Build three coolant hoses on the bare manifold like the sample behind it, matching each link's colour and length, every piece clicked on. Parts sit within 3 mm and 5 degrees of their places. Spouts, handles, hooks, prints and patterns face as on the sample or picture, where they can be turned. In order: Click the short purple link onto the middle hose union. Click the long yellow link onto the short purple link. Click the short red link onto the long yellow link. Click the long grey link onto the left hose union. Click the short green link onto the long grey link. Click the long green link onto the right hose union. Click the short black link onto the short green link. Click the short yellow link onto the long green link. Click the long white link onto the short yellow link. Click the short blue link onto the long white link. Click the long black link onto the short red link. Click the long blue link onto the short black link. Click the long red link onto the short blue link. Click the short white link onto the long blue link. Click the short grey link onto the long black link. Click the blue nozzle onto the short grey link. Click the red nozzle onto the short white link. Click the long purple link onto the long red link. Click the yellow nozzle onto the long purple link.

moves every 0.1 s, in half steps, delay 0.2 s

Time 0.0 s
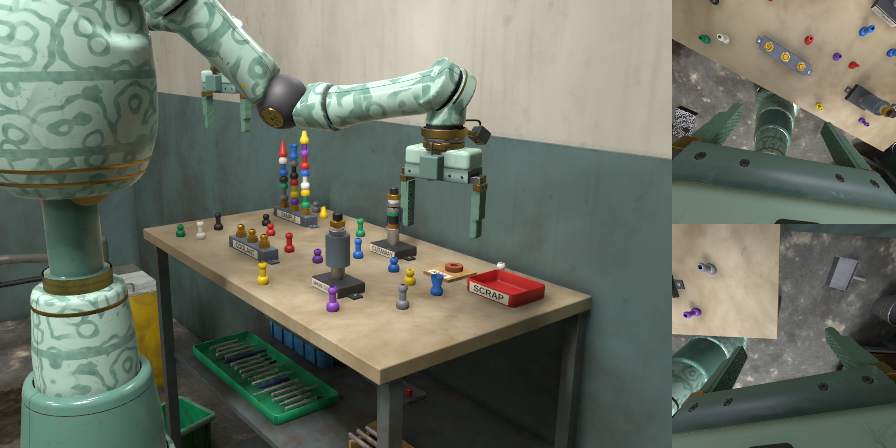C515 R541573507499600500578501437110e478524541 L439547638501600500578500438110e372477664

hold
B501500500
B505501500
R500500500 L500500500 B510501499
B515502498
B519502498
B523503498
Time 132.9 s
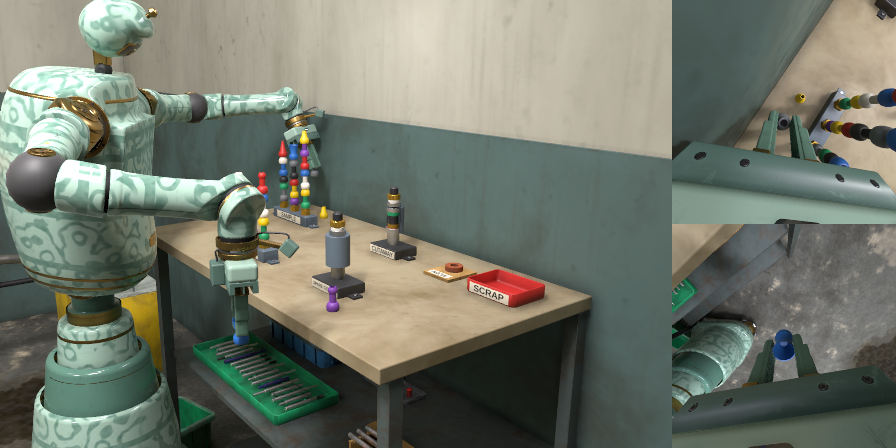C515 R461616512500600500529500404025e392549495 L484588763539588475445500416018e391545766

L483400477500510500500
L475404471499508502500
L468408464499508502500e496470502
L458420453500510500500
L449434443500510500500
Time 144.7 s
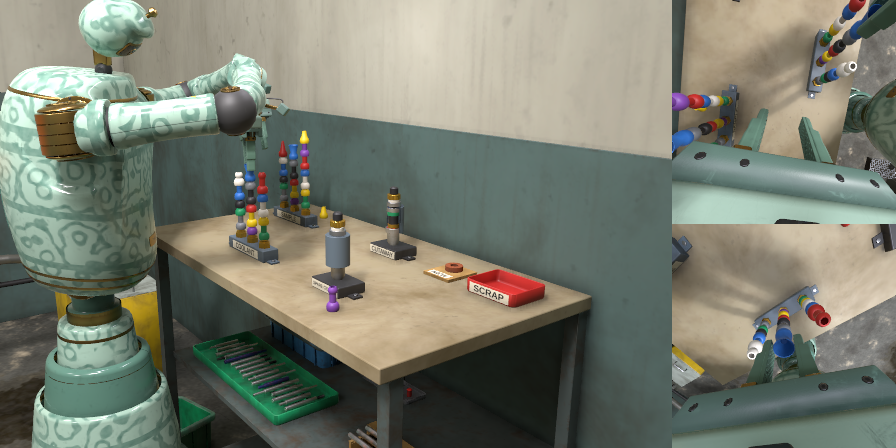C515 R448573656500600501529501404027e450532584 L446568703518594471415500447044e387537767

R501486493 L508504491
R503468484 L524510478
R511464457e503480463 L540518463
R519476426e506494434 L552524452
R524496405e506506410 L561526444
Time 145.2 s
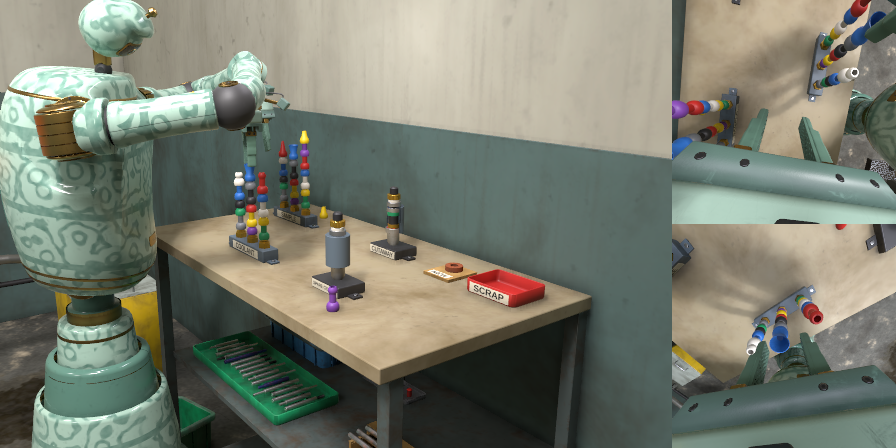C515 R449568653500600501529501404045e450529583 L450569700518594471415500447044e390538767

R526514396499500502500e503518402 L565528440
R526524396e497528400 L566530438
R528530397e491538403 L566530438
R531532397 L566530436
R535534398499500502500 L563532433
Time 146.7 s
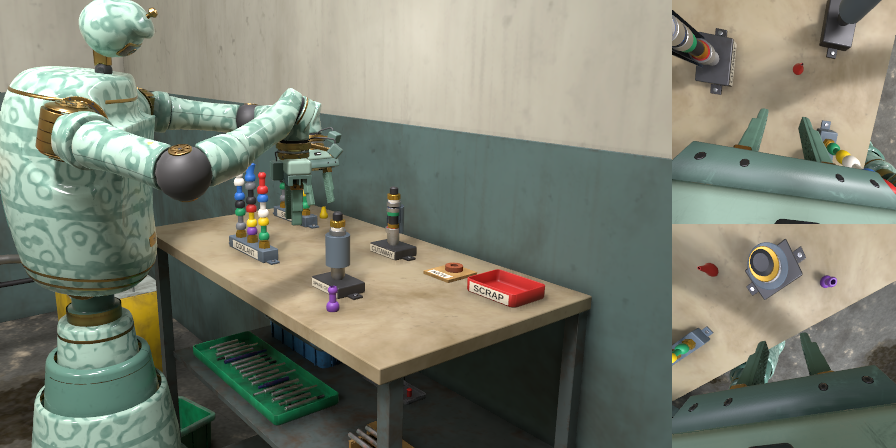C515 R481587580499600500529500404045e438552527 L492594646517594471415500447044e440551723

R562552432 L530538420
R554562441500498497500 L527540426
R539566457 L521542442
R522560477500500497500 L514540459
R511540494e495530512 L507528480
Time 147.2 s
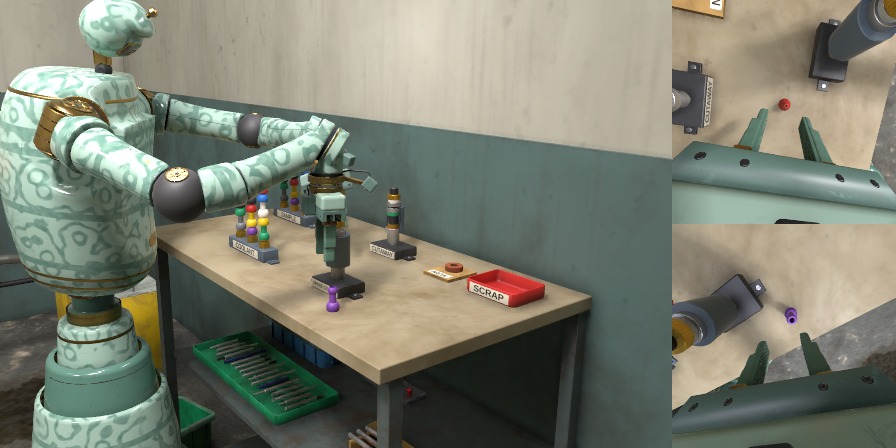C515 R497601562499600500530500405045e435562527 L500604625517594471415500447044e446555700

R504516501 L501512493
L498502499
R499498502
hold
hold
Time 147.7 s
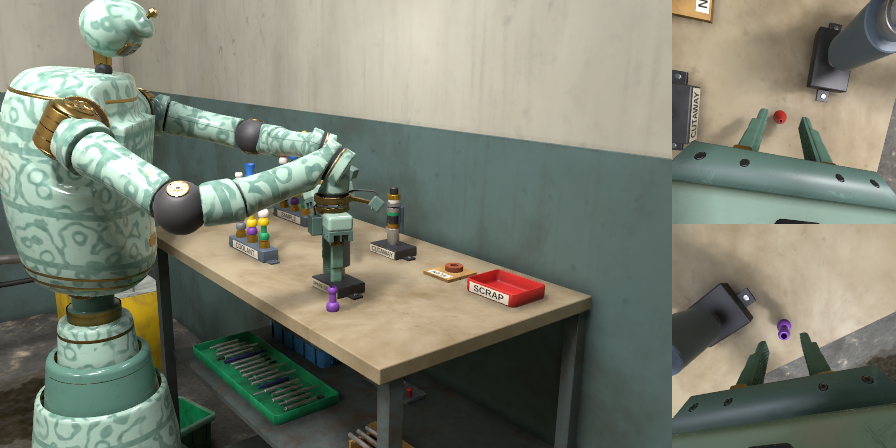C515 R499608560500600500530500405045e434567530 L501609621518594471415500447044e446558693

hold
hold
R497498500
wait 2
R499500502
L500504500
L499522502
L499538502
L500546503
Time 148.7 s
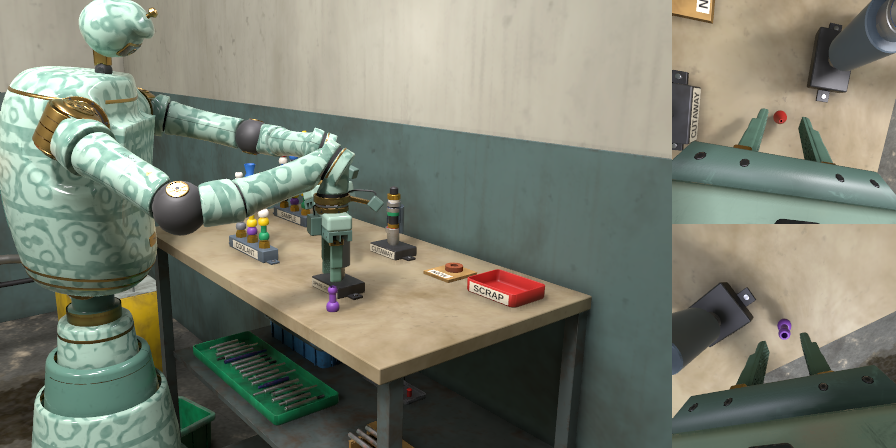C515 R499609560500600500530500404045e434568529 L502609621518594471415500447044e445558693

L500544500
L497532500
L497518500
L500506500
hold
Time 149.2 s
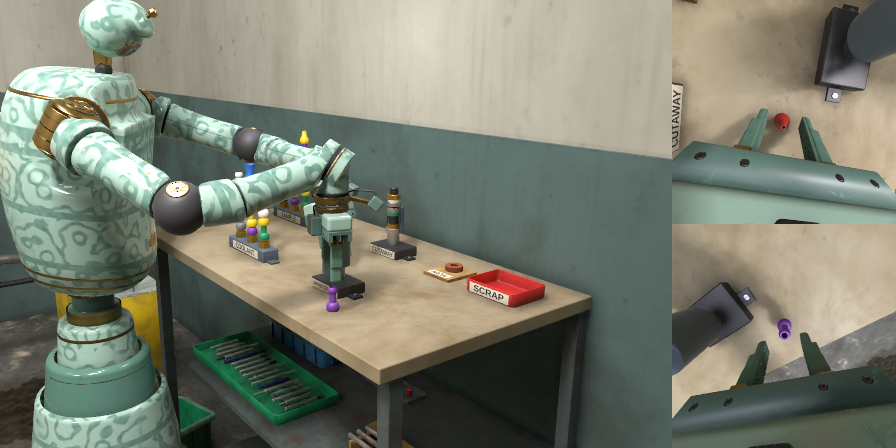C515 R499609560500600500530500404045e434568529 L502619622518594471415500447044e444564692

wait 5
L497498500
hold
hold
L500498500500500500460
L500498500500500500460
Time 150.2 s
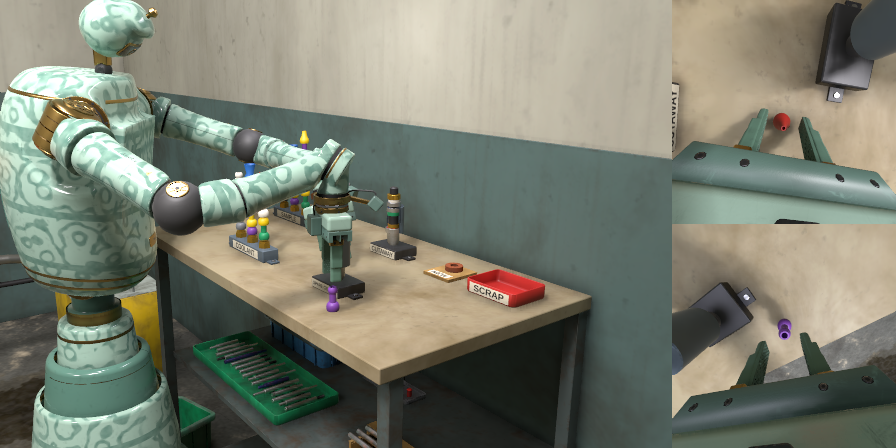C515 R499609560500600500530500404045e434568529 L502620621518594471415500447044e444564692

L500498500500500500461
hold
hold
L497484503
L495464509500502500500
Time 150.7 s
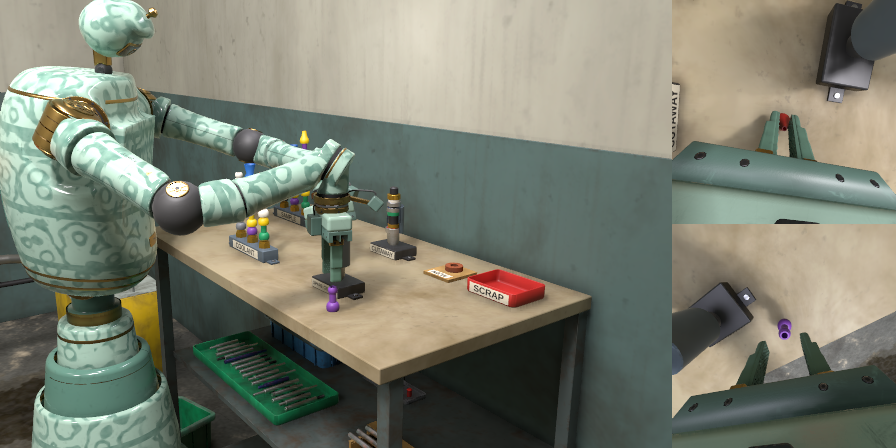C515 R499609560500600500530500404045e434568529 L502620622518594471415500447014e444564692

L490444523500504500500
L484434539500506500500
L477430557499506502500
L471432570500508503500e495462580
L469438579500508503500
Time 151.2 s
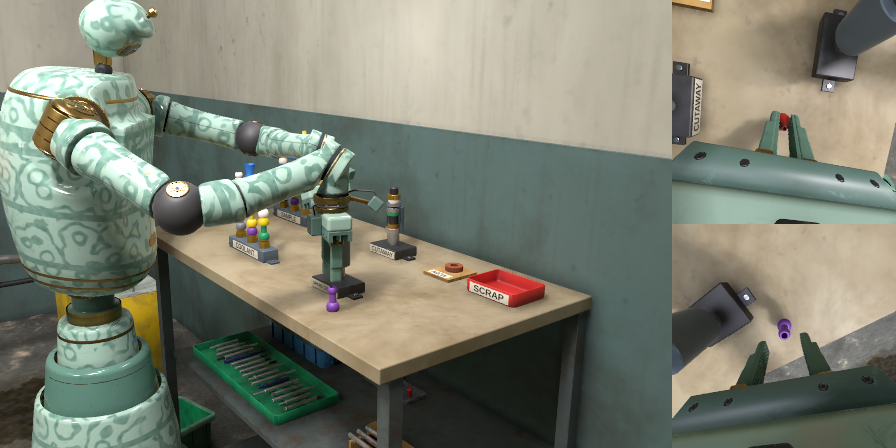C515 R499609560500600500530500404045e434568529 L499608627518594470414501450014e445560699

L466444582502508501500
L462448584502508501500
L458446580502508501500
L450444573500508503500
L441444565499506502500
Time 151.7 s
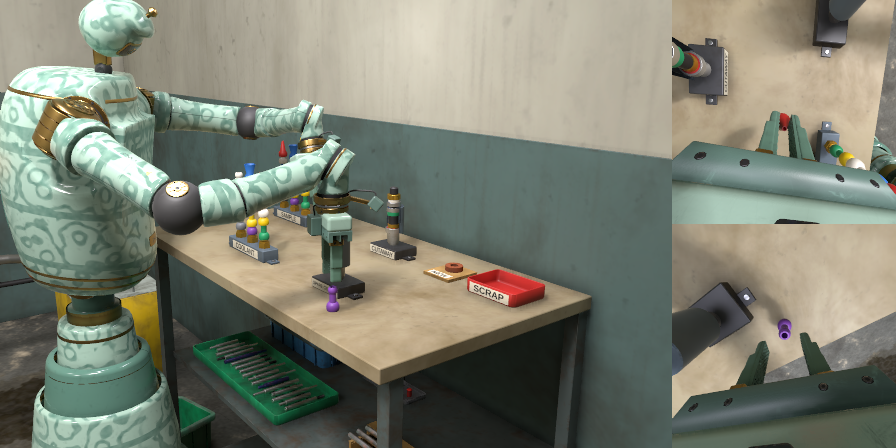C515 R499609560500600500530500404045e434567530 L491593648516594470410501455014e441552720

L430444556499506502500
L424444545502508501500
L419442533502508501500
L414444521502508501500
L409448514500508503500
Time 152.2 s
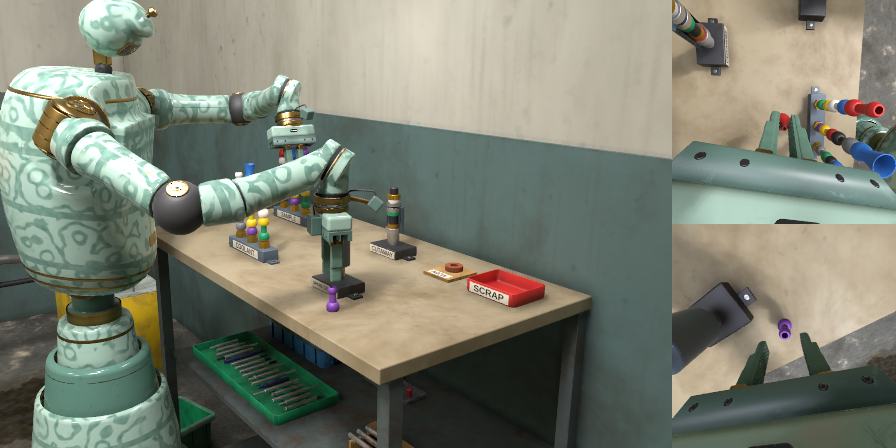C515 R499609560500600500530500404045e434567530 L474579662514594468408501461014e431544739

L407450507500508503500
L407454504500508503500
L405460503500508503500
L419478502499508502500
L438500502500506500500
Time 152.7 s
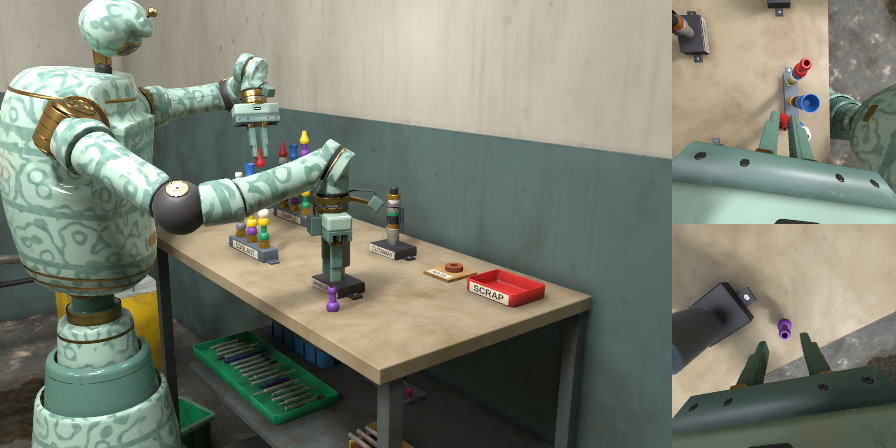C515 R499609560500600500530500404045e434567530 L451566665511594468406500467014e423535748

L463508500
L484506500
hold
hold
R500520500 L497510503500500503500
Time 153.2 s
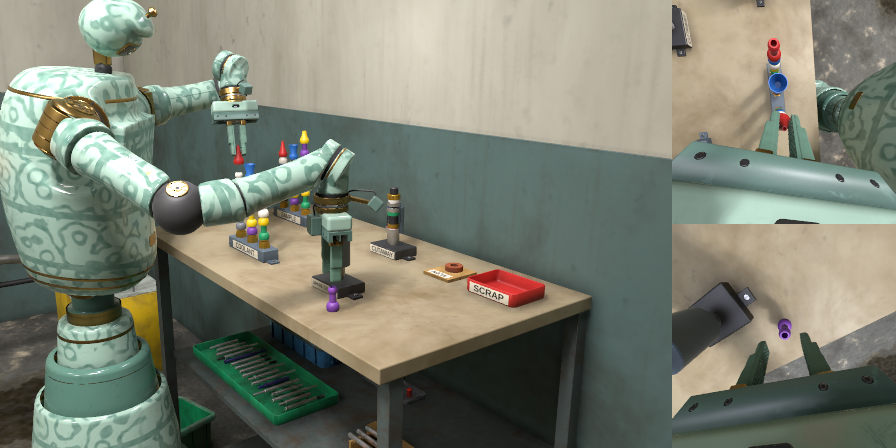C515 R499609560500600500530500404045e434567530 L440566665510594468405500470014e419532751

R503540500 L496522505
R503550500 L497530503500500503500
R501546498 L497528500
R500534500 L498524499
R499522502 L498520499
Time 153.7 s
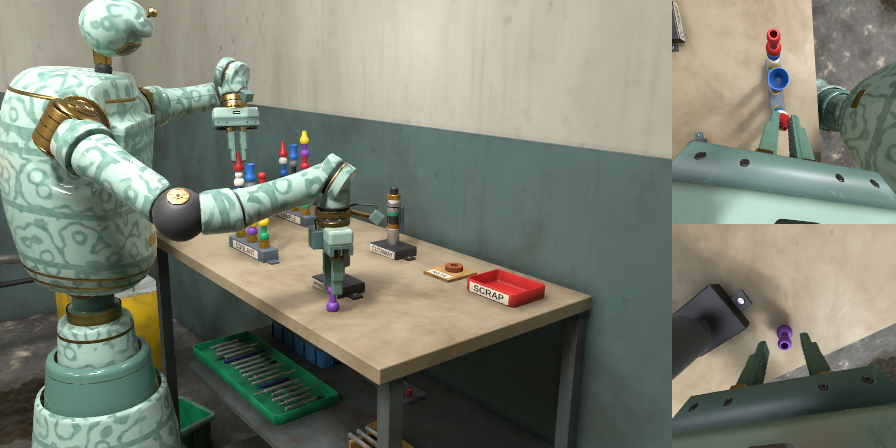C515 R499617560500600500530500404045e434571531 L440571666508594468405498470014e418535752

R500508500
R498502499
hold
hold
hold
hold
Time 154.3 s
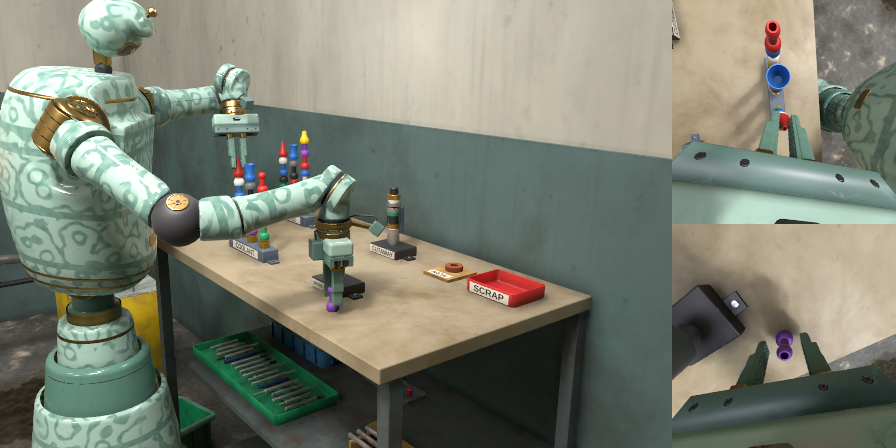C515 R499621560500600500530500404045e433573532 L440574666508594468405498470014e418537752

L499502502
hold
hold
L500502500
hold
hold
L500510500502502501500
L500518500503502503500
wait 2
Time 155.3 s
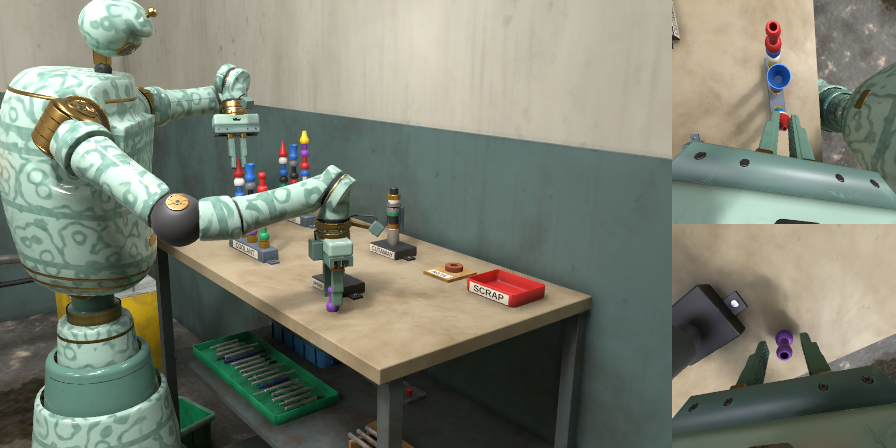C515 R499621560500600500530500404045e433573532 L440574666508594467404498470014e418537752

L500512500
L500508500
L500508500500500500500
hold
hold
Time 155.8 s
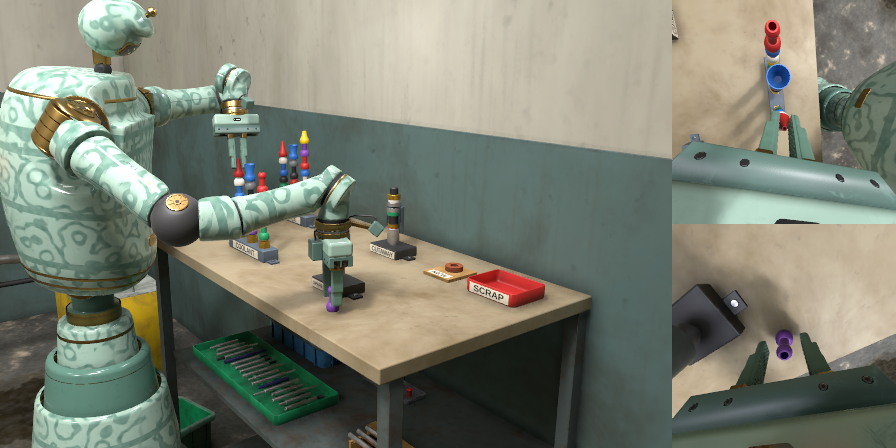C515 R499621560500600500530500404045e433573532 L440574666508594468404498471014e419537752

hold
L500518500502500501500
L500528500503500503500
L499530502
L499526502
L499518502
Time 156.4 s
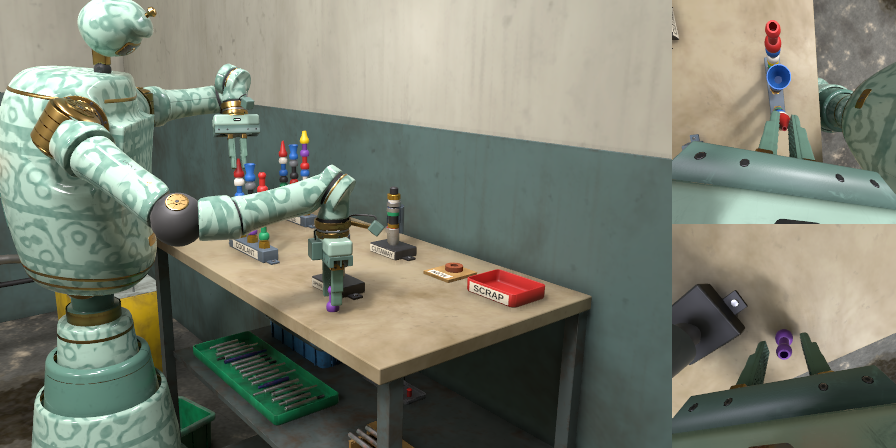C515 R499620560500600500530500404045e433573532 L440574666508594468404498471014e419537752

L499508502502500501500
L498508499
hold
hold
hold
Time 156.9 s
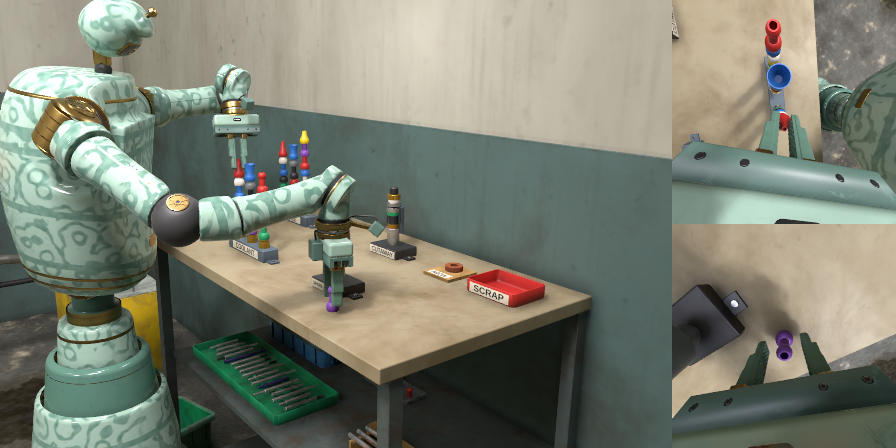C515 R499621560500600500530500404045e433573532 L440574666508594468404498470014e419537752

L500506500500500500509
L500504500
L500502500
L498500499500500500509
L497492500
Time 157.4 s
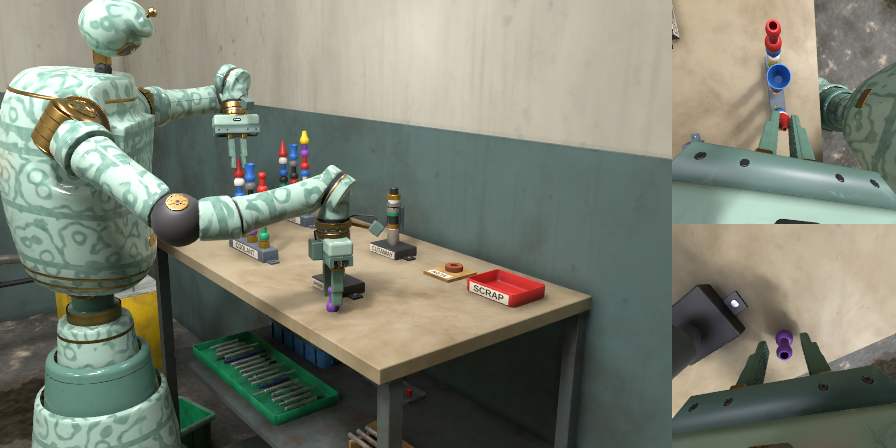C515 R499621560500600500530500404045e433573532 L440574666508595468405498470015e419537752

L497486500
L500486500500500500509
L500492500500500500497
L498498499500500500496
hold
hold
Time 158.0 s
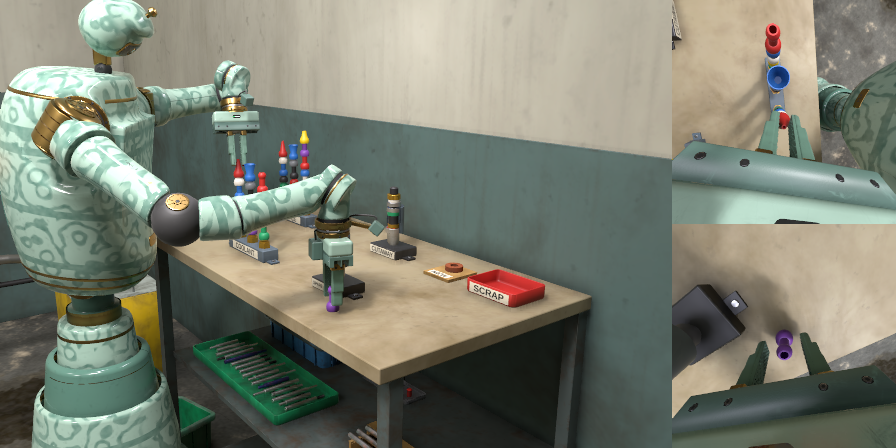C515 R499621560500600500530500404045e433573532 L440572666508595469404498470013e419536752

hold
R500500500500500500460 L499500502500500500532
R500500500500500500460
R499500502500500500460
R497500500500500500482
hold
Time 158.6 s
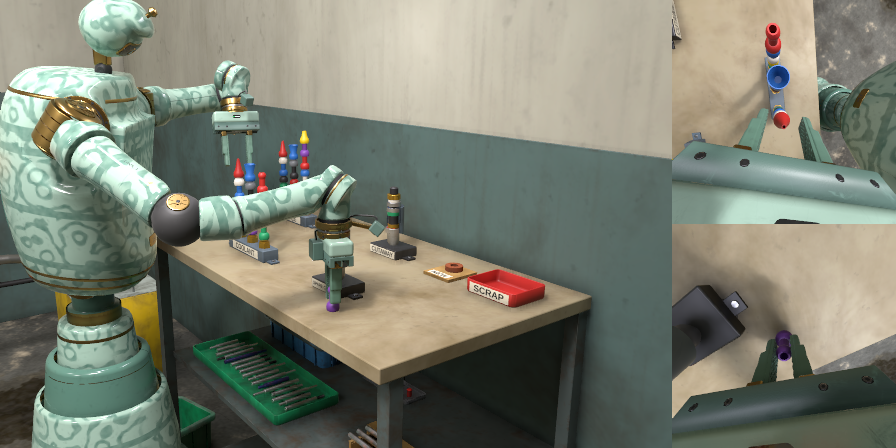C515 R499621560500600500530500404018e433573532 L440572666508595469405498470044e419536752

hold
R499490502 L502488501497500500500
R497476503 L506468505496498499500
R494460510 L520452517493494496500
R490450521 L537444534490492496500
R484448531 L553446549488492495500
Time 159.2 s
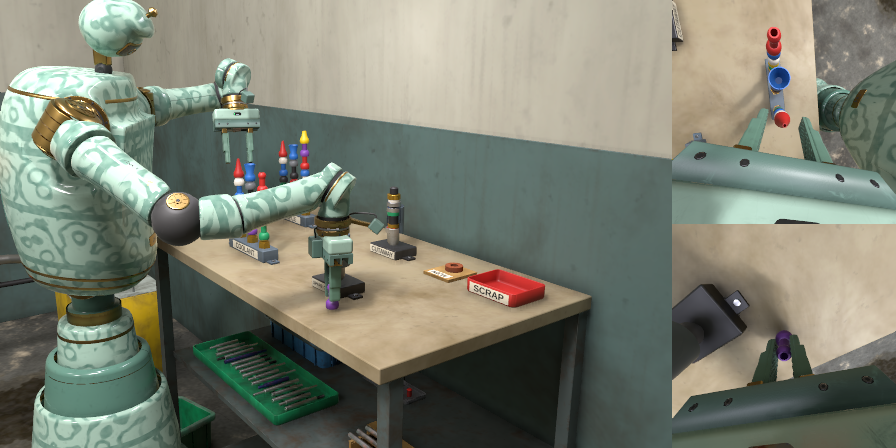C515 R499619560500600500530500405018e433572531 L440570666508594467405498470044e418535752

R479448540 L567454560488492495500
R474450549 L572464567490492496500
R471450555 L575472570491492495500
R467454559e516476509 L573476571490492494500
R468458562e518478513 L571478574490492494500
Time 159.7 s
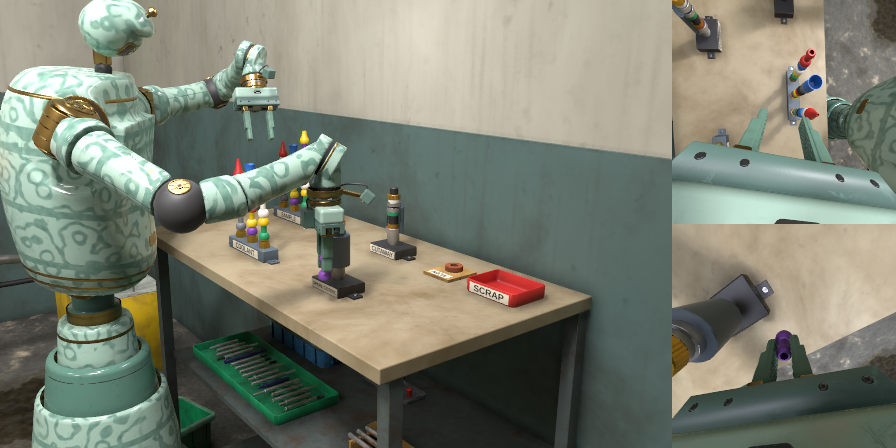C515 R495606569501600500530499404018e435566530 L455557679514590459407498464044e410534758

R468460562e518474516 L565478580490492494500
R466460563e520468517 L562478585490490494500
R466460563e521468521 L556476588490490494500
R466462563 L550478588491492492500
R466462563 L547478593491492492500
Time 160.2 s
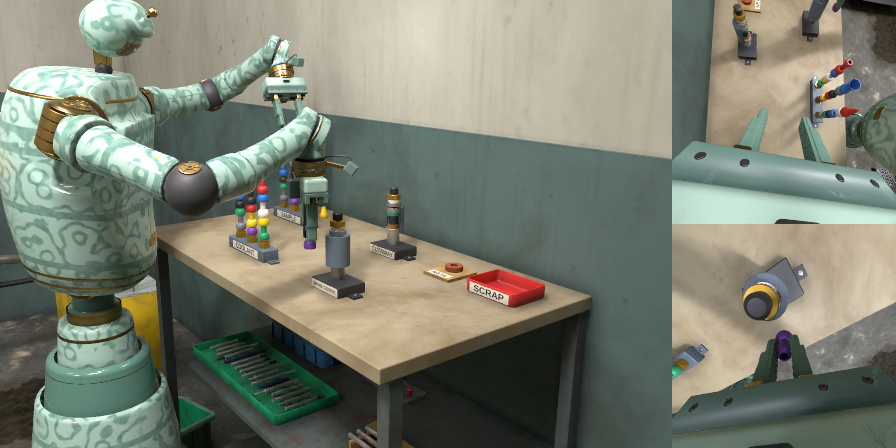C515 R487595585501600500530500405018e439559533 L473551699521585451410498457044e406536760

R466462563 L540478595491490492500
R466462563 L534490595492490493500
R466462563 L532512594492492493500
R466462563e519466540 L529542583491492495500
R466460563e517466544 L522570569494494495500
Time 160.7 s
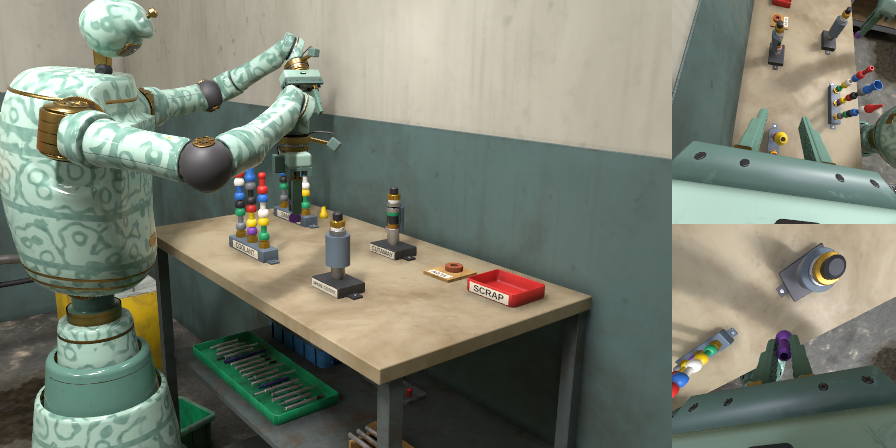C515 R478585602500600500530500405018e445550540 L484545723530579446413499451044e404536761

R466460563e516464548 L517588551495496496500
R468462562e515462550 L510598538
R468462562500500500500e512462550 L506602526
R468462562e510460553 L504604520
R466462563e507460556 L502604513
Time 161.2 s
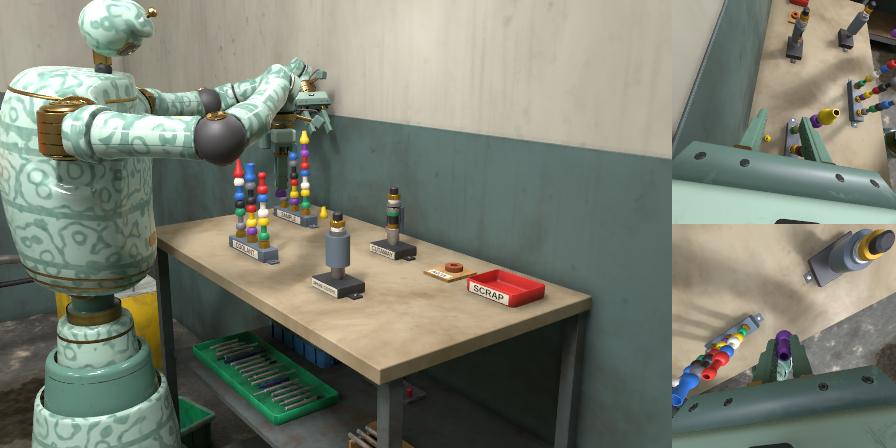C515 R469575618500600500530500405018e450540551 L490563740535574443415499448044e402543762

R466462563e504462556 L501606511
R469464558e501464554 L502604507
R473466553e498466551 L500602503
R475470547e496470544 L499590502
R478474541e496476539 L497574500
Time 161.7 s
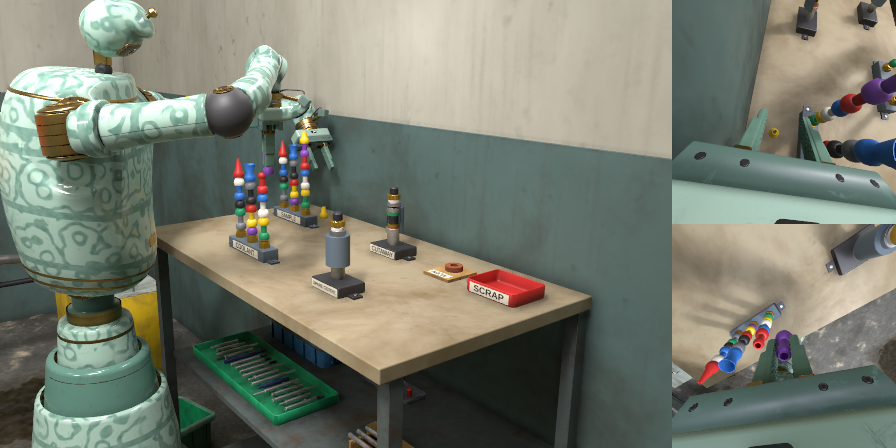C515 R461565635500600500530500405018e451530565 L491591744535574443415499447044e401552762

R484482528500502500500e496484529 L499548502500498500500
R492492512 L499522502
hold
R498500499
hold
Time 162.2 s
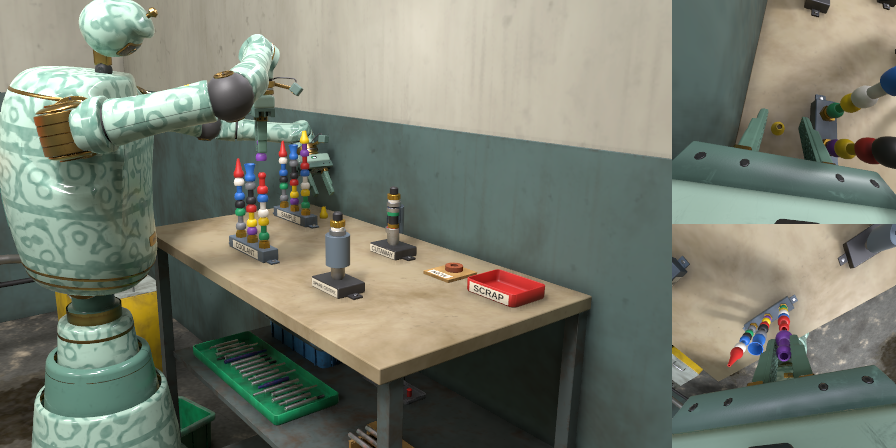C515 R457560644500600500529500404018e450524574 L491608744535574443415499447044e402558760

hold
hold
L500496497
hold
hold
hold
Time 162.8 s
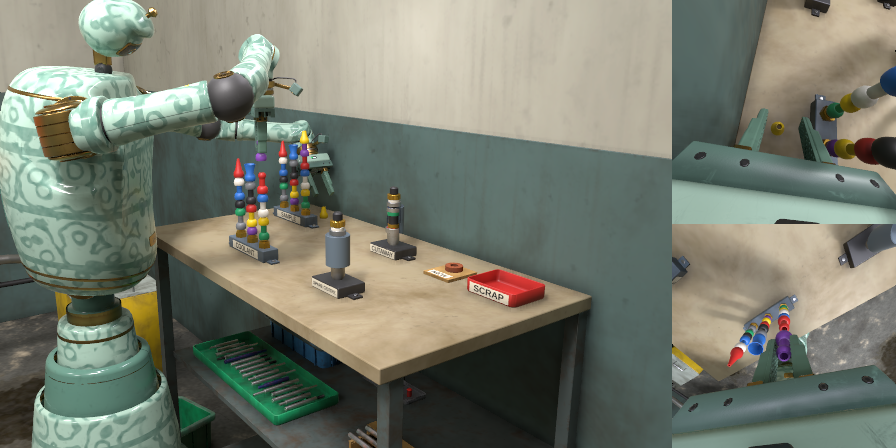C515 R457560644500600500529500404018e450524574 L491607744535574443415499447044e402558760

R500520500 L500518500
R500540500 L501538498
R501544498 L501550498
R501534498 L500546500
R498526499 L497534500
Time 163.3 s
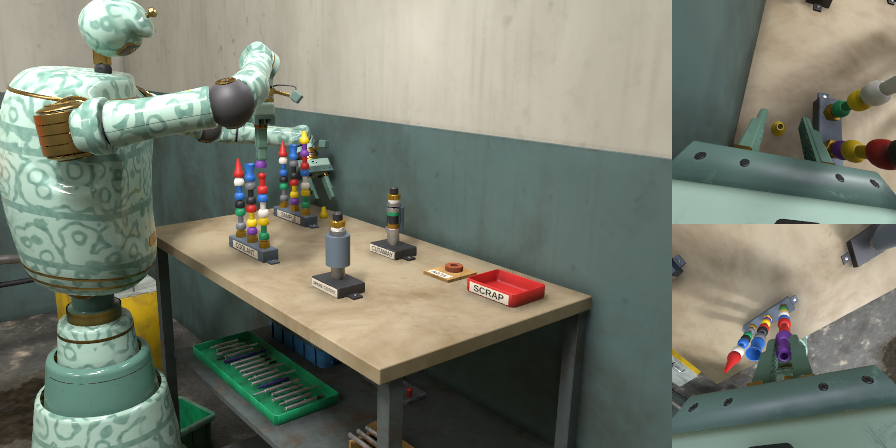C515 R457566644500600500529500404018e451527574 L492612744535574443415499447044e402559759

R497520500 L497520500
L500508500
R498506499
L500500500
hold
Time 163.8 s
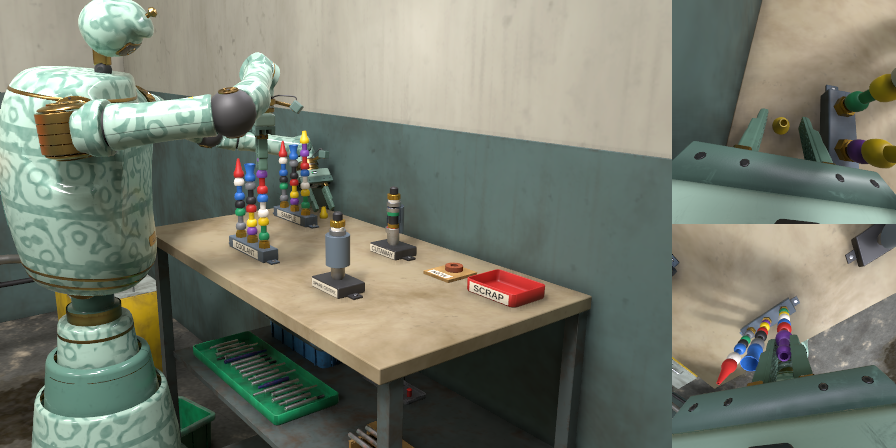C515 R457570644500600500529500404018e451532573 L491619744535574443415499447044e404563758

hold
R500512500
R501520498499498502500e502524501
hold
R501520498499500502500
R500514500
R498508499
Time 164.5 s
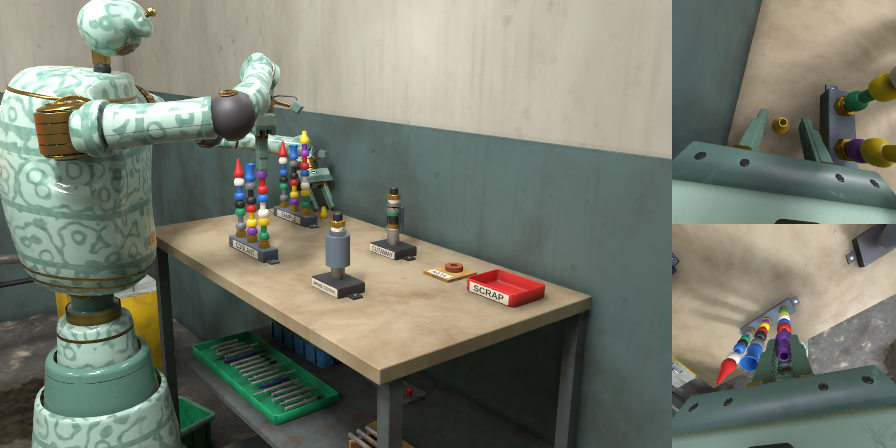C515 R457570644500600500530500405018e451533573 L491619744535574443415500447044e404563757

R498508499500500500500
hold
hold
R501520498499500502500
R503532500
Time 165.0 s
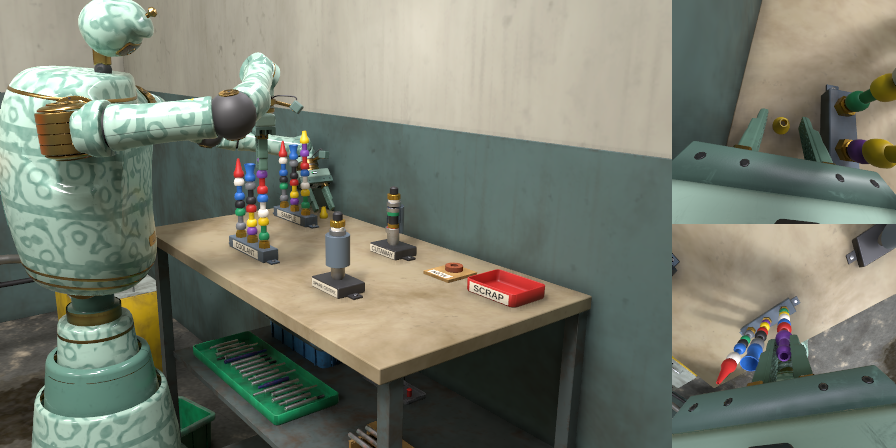C515 R457570644500600500530500404018e451533573 L491619744535574443415499447044e404563757

R501534498
hold
R501522498
R501512498
R498510499
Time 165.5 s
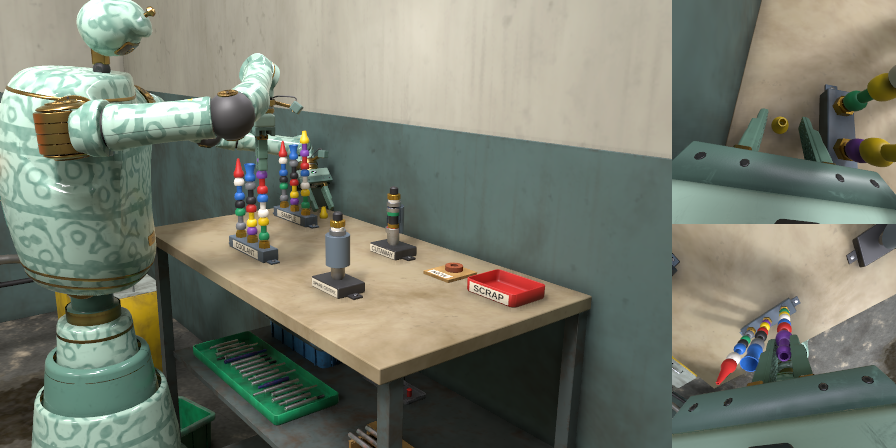C515 R457571644500600501530501404018e451533573 L491619744535574443415500447044e404563757

R498510499
hold
hold
R500510497500500500526 L500500500500500500460
L500500500500500500460
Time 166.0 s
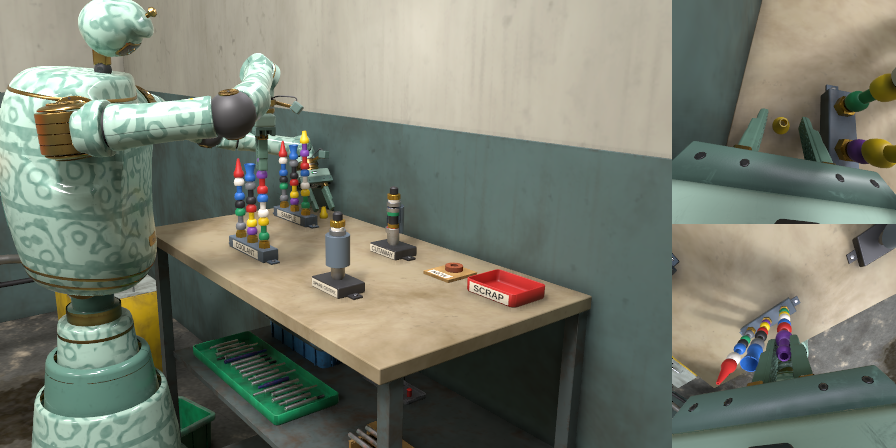C515 R457571644500600500530500404018e451532573 L491619744535574443415500447044e404563757

L500500500500500500468
L498498499
R499496502 L498494499
R500484500 L498476499
R498470499 L501454498
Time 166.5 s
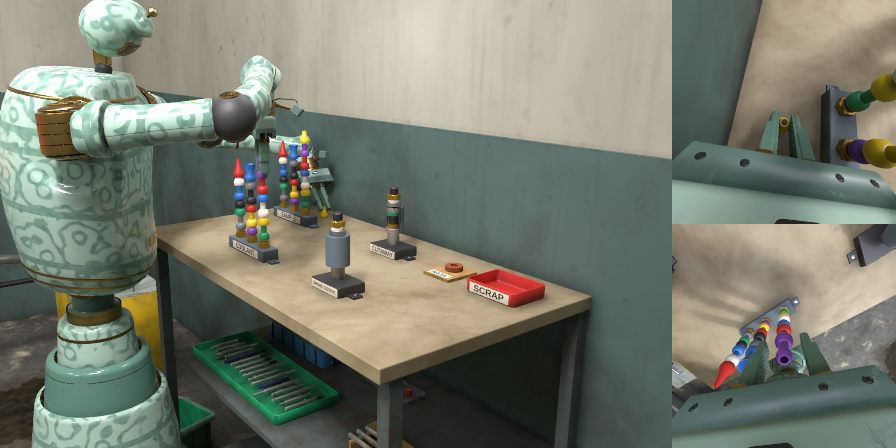C515 R457572644500600500530501404044e452534573 L492619744535574443415499447014e404563758

R495456493e497470497 L501426498
R493450486 L500406497
R490450475 L501394493
R483454464 L502388491
R475470449 L503388487
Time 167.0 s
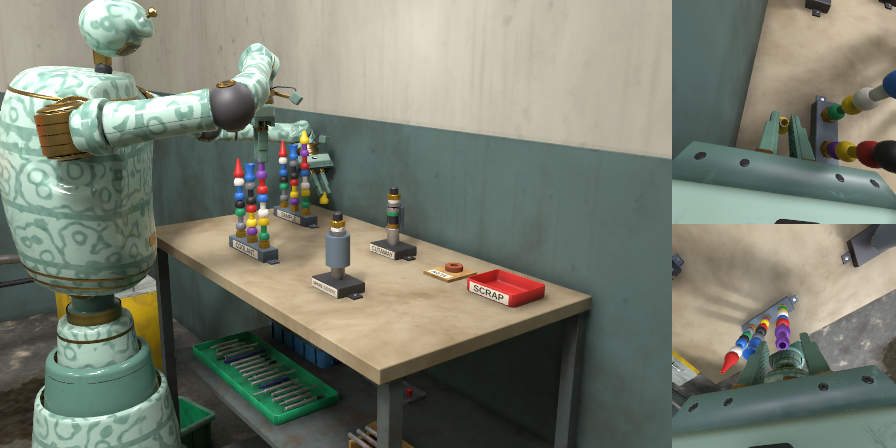C515 R456564642500600500530500405044e451527572 L492605744535574443415500447014e402557760

R471490438e494492439 L505388485e507458504
R472506431e495510435 L506388481
R478514431 L508388475
R485518429 L511392469
R493520428 L512394465
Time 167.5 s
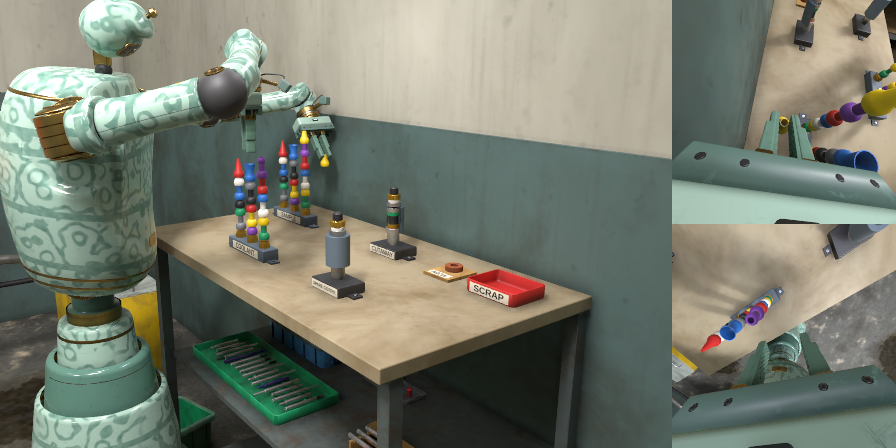C515 R451558629500600501530501405044e449522559 L493576741535574443415499447014e402547762

R505520430 L515398458
R515518431e483526437 L519402448
R522516435e482528442 L522412435
R527516438e481524449 L524424423501500498500
R530514444e478512452 L529440411
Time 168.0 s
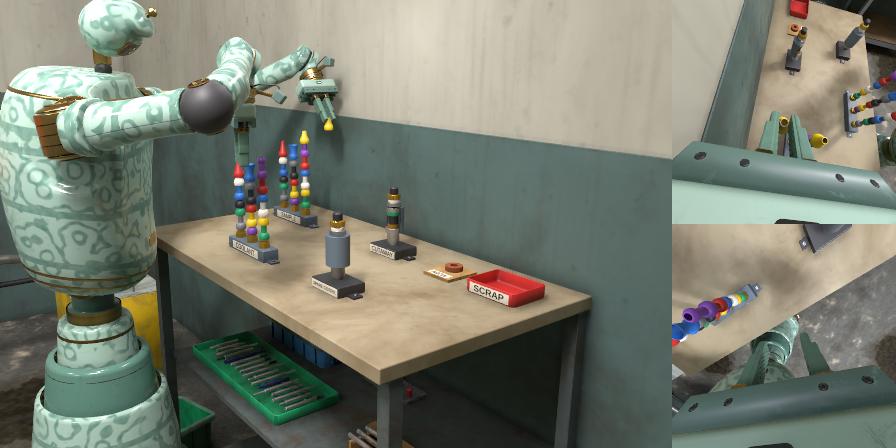C515 R450563611500600501530500404044e445527541 L496549731535574443415499447014e411538758

R527514450e478508458 L531456403
R524510457 L528468397
R517510465 L520474394
R510506479 L509476392
L498476392
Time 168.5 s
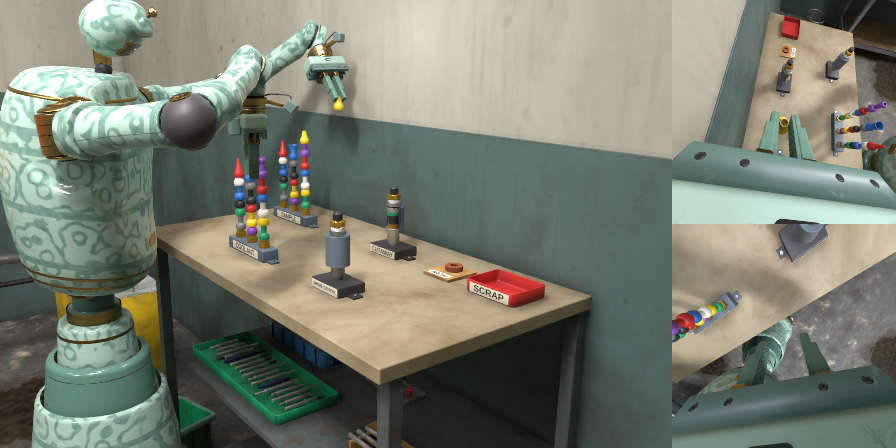C515 R457567597500600500530500404044e440531529 L503535707535575444415500447014e422530748

R500498500 L482474395
L467474398
L450474402
L438474410
L426474418
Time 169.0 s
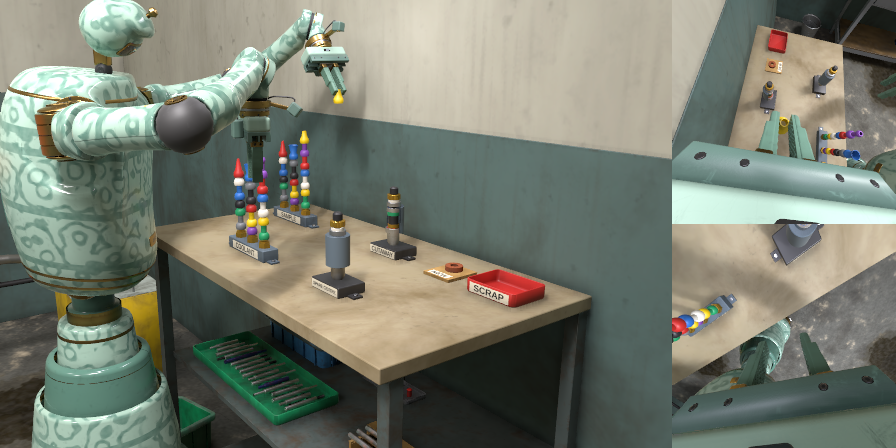C515 R459567594500600500530500404044e439532528 L502528680536575444415500447014e429526741

L418478427
L413482433e487468502
L409490434e489474504
L409508437e492484503
L412526440
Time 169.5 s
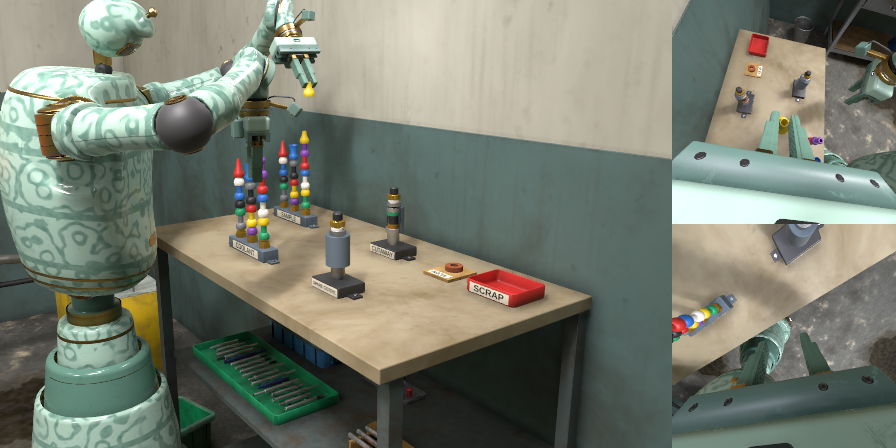C515 R459567594500600500530500404044e439532528 L483523658536574444416500446014e428520740

L424552447
L437574456
L454592471
L470596482
L484584491
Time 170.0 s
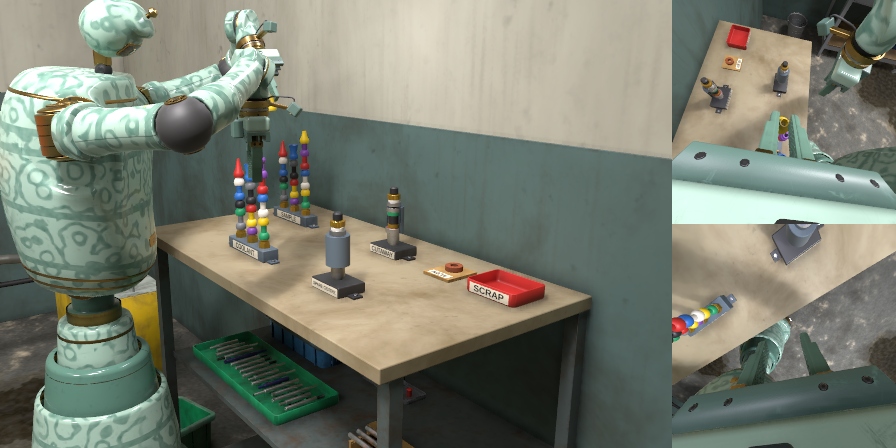C515 R459567594500600500530500404044e439532528 L462533644536574443415500447014e427519740

L493566496
L497538500
hold
hold
L498498499
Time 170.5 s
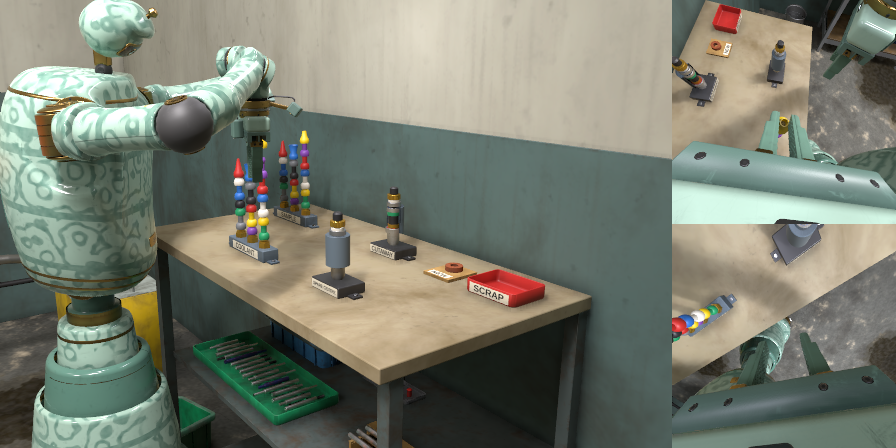C515 R459567594500600500530500404044e439532528 L458552641535574443415500447014e428529742

L498500499
L496512502502500501500
L496524505502500504500
L497528503
L499528502
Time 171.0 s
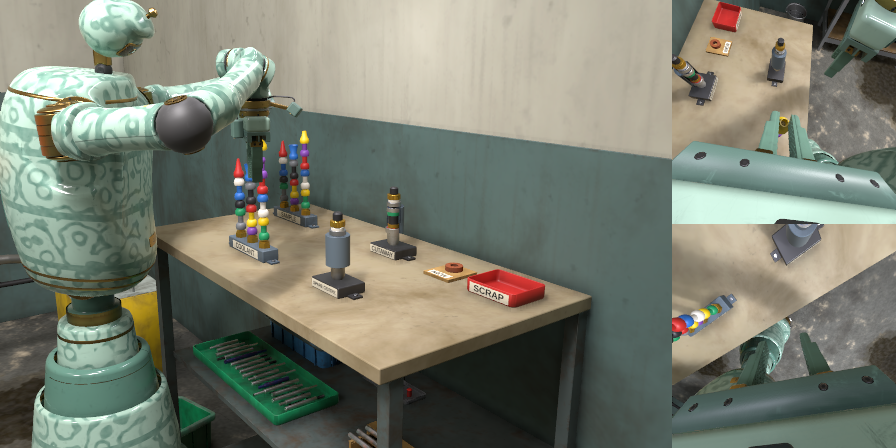C515 R459567594500600500530500404044e439532528 L457553641535575444415499447014e428530742

L497524500
L497520500
hold
L500504500
L500502500502500501500
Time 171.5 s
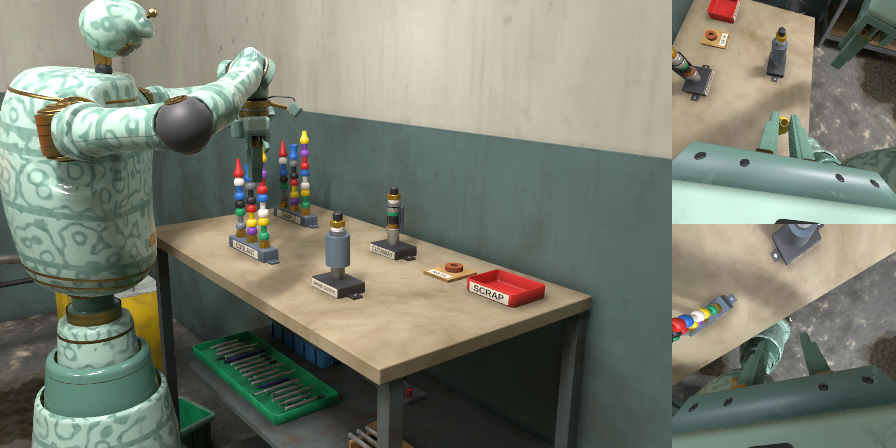C515 R459567594500600500530500404044e439532528 L457560642534575444415499447014e428534742

hold
hold
L501512498503500503500
L501520498
L501520498503500505500
